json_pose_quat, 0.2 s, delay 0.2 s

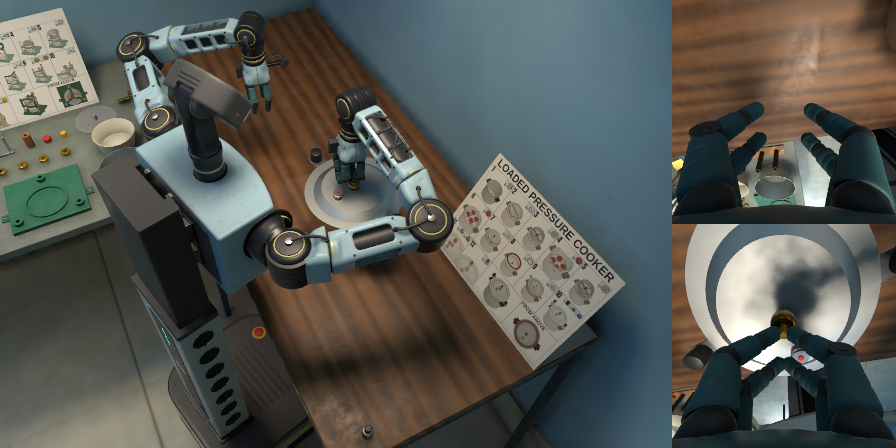R 359 -71 237, -7 3 -100, -42 -91 0, 3, tips 19 -10 130, 19 9 131, -19 5 130, -19 -5 130. L 363 296 233, 0 0 -100, -41 -91 0, 39, tips 18 28 131, 19 -28 131, -19 -27 131, -19 27 131. Base. Camera -290 -797 1282, 40 47 -78, 76 -65 0
{"right": {"position": [0.359, -0.071, 0.237], "rotation": [0.007, -0.976, 0.215, 0.039], "gripper": 0.003, "thumb": [0.019, -0.010, 0.130], "index": [0.019, 0.009, 0.131], "middle": [-0.019, 0.005, 0.130], "ring": [-0.019, -0.005, 0.130]}, "left": {"position": [0.363, 0.296, 0.233], "rotation": [0.001, -0.978, 0.208, 0.001], "gripper": 0.039, "thumb": [0.018, 0.028, 0.131], "index": [0.019, -0.028, 0.131], "middle": [-0.019, -0.027, 0.131], "ring": [-0.019, 0.027, 0.131]}, "base": [0.000, 0.000, 0.000]}

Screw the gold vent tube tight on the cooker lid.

{"right": {"position": [0.367, -0.063, 0.237], "rotation": [0.021, -0.872, 0.488, 0.034], "gripper": 0.000, "thumb": [0.019, 0.005, 0.123], "index": [0.019, -0.015, 0.117], "middle": [-0.019, -0.016, 0.116], "ring": [-0.019, 0.016, 0.116]}, "left": {"rotation": [0.002, -0.978, 0.208, 0.001], "gripper": 0.040}}
